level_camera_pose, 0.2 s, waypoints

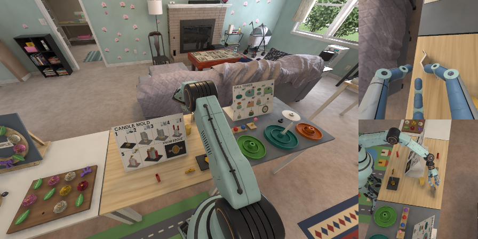R 98 647 774, 39 79 48, -7 55 -84, 29, tips 0 -22 146, 20 11 146, -20 11 147. Base. Camera 784, 0 71 70, 100 0 0
R525662443539579548493555416029t500500500i500500500m500500500 B500500500

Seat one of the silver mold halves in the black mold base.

R527667444539579548492554417029i500500501
